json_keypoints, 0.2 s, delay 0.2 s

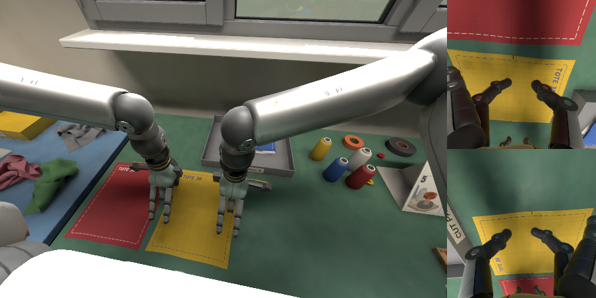R 362 22 875, 0 0 -100, -100 3 0, 33, tips 0 -26 145, 23 103 129, 0 24 146, -23 103 129. L 364 223 874, 0 -1 -100, 100 -2 0, 33, tips 0 26 145, 23 -101 131, 0 -25 147, -23 -102 130. Base. Camera 132 14 1373, 65 11 -75, 16 -99 0
{"right": {"points": [362.5, 22.7, 994.7, 388.6, 21.6, 874.6, 335.7, 22.9, 874.8], "thumb": [0.0, -26.5, 144.9], "index": [23.0, 102.6, 129.0], "middle": [0.0, 24.1, 146.3], "ring": [-23.0, 102.7, 128.8]}, "left": {"points": [364.4, 224.0, 993.6, 390.5, 222.6, 873.5, 337.1, 223.6, 873.7], "thumb": [0.0, 26.3, 144.7], "index": [23.0, -100.9, 130.8], "middle": [0.0, -24.8, 147.1], "ring": [-23.0, -102.1, 129.7]}, "base": [0.0, 0.0, 0.000]}

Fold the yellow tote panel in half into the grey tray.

{"right": {"points": [339.2, 32.7, 975.4, 365.2, 31.1, 855.3, 312.1, 32.9, 855.5], "thumb": [0.0, -26.6, 145.0], "index": [23.0, 102.4, 129.4], "middle": [0.0, 24.0, 146.4], "ring": [-23.0, 102.1, 129.5]}, "left": {"points": [342.8, 233.8, 975.8, 368.8, 232.6, 855.6, 315.0, 233.6, 856.0], "thumb": [0.0, 26.4, 144.7], "index": [23.0, -103.2, 128.5], "middle": [0.0, -24.7, 147.1], "ring": [-23.0, -103.1, 129.1]}, "base": [0.1, 0.0, 0.000]}
